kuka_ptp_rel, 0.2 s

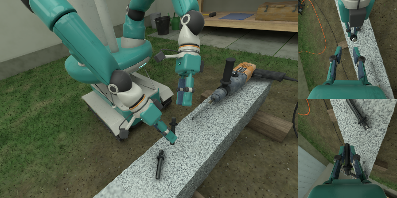R joints 8 56 94 135 2 128, 650 -180 370, 53 25 -81, -85 18 -50, 13. L joints -18 63 73 20 24 59, 644 -102 467, 30 -55 -78, -79 31 -52, 34. Torso joints 128. Camera 865 -382 762, -65 45 -61, 65 74 -15

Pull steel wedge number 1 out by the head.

R: PTP_REL {A1 0.56, A2 -0.73, A3 1.82, A4 4.24, A5 3.01, A6 -1.47}
R: GRIP(0.0)
L: PTP_REL {A1 -1.20, A2 -0.01, A3 3.16, A4 1.87, A5 -3.53, A6 -1.01}
